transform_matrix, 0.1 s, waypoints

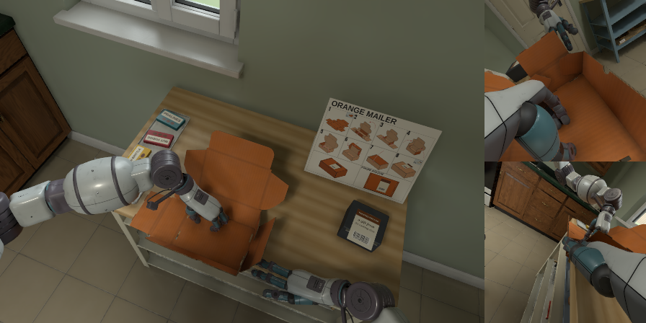R 495 -266 853, 4 14 -99, 18 97 15, 34, tips 73 128 91, 38 177 119, 6 188 128. L 611 47 843, 1 0 -100, -2 100 0, 36, tips 21 -30 153, 30 -85 154, 6 -86 154. Base. Camera 224 -156 1823, 55 15 -82, 34 -94 6
right matrix: -0.982 0.183 0.037 0.495 0.187 0.972 0.142 -0.266 -0.010 0.146 -0.989 0.853; gripper: 0.034; thumb: 0.073 0.128 0.091; index: 0.038 0.177 0.119; middle: 0.006 0.188 0.128
left matrix: -1.000 -0.020 0.008 0.611 -0.020 1.000 0.000 0.047 -0.008 0.000 -1.000 0.843; gripper: 0.036; thumb: 0.021 -0.030 0.153; index: 0.030 -0.085 0.154; middle: 0.006 -0.086 0.154
base: 0.000 0.000 0.000

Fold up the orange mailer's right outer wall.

right matrix: -0.995 0.099 0.010 0.510 0.100 0.991 0.092 -0.253 0.000 0.092 -0.996 0.880; gripper: 0.036; index: 0.038 0.178 0.119; middle: 0.007 0.191 0.125
left matrix: -1.000 -0.015 0.004 0.609 -0.015 1.000 0.004 0.049 -0.004 0.004 -1.000 0.829; gripper: 0.033; thumb: 0.022 -0.031 0.153; index: 0.030 -0.086 0.155
